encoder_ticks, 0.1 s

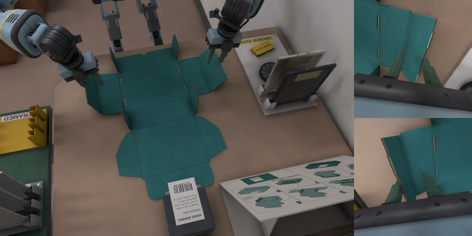R joints 107 49 -77 99 89 -84 52, 536 -230 74, 2 21 -98, 5 98 21, 42. L joints 99 40 -64 92 82 -94 44, 558 210 74, -1 -19 -98, 5 98 -19, 42. Torso joints 358. Base. Camera 1147 -126 799, -47 15 -87, 31 95 0
3268,2607,1169,3175,3062,1090,2635,42,3177,2507,1322,3091,2982,974,2548,42,358,0,0,2048

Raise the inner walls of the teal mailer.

3266,2607,1169,3171,3065,1091,2632,5,3174,2505,1324,3088,2986,978,2547,4,358,0,0,2048
